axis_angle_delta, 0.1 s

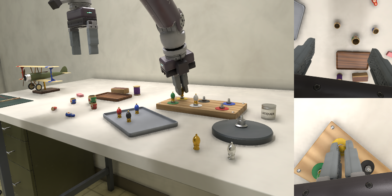R 697 16 52, 39 13 -91, 81 -51 28, 12. L 484 234 189, 0 0 -100, 0 100 0, 94. Camera 103 -427 188, 68 70 -21, 71 -71 -4

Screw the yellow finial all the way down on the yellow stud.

right position: 0.0 0.0 -0.2; rotation: 0.39 0.12 -0.91 28.0; gripper: 0.0
left position: 0.0 0.0 0.0
